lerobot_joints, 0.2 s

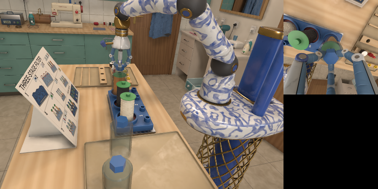R joints -19 45 -72 95 45 73 42, 477 -223 205, 1 0 -100, -23 -97 0, 30, tips 0 -23 145, 21 11 146, -18 12 145. Torso joints 592. Base. Camera 648 661 552, -28 -83 -49, -96 27 9
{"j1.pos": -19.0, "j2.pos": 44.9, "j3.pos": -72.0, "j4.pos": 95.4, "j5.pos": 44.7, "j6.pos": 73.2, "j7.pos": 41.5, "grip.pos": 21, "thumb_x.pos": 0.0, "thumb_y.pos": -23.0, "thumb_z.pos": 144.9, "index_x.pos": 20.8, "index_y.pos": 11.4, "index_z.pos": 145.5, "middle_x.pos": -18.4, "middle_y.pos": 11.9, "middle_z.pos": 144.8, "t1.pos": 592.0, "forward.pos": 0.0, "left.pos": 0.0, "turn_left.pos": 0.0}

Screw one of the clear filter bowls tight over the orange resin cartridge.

{"j1.pos": -20.6, "j2.pos": 49.2, "j3.pos": -77.2, "j4.pos": 95.1, "j5.pos": 49.3, "j6.pos": 77.1, "j7.pos": 66.6, "grip.pos": 11, "thumb_x.pos": 0.0, "thumb_y.pos": -1.0, "thumb_z.pos": 133.3, "index_x.pos": -8.3, "index_y.pos": -7.4, "index_z.pos": 125.5, "middle_x.pos": 8.2, "middle_y.pos": -6.4, "middle_z.pos": 126.7, "t1.pos": 591.6, "forward.pos": 0.0, "left.pos": 0.0, "turn_left.pos": 0.0}
